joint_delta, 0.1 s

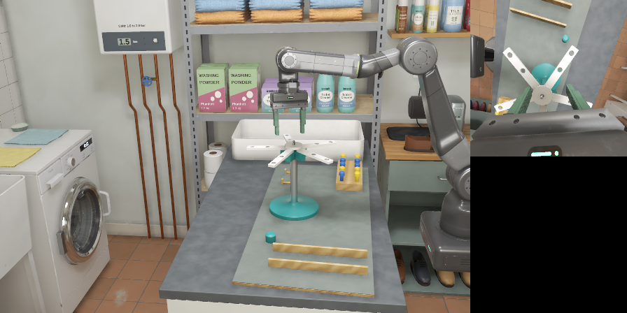R joints -4 34 49 7 98 -100, 619 6 307, -3 12 -99, 96 27 1, 70. Torso joints 454. Base. Camera 545 1570 819, 15 -92 -36, -99 -14 -4

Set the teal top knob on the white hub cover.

R439529468488505476500 B500500500
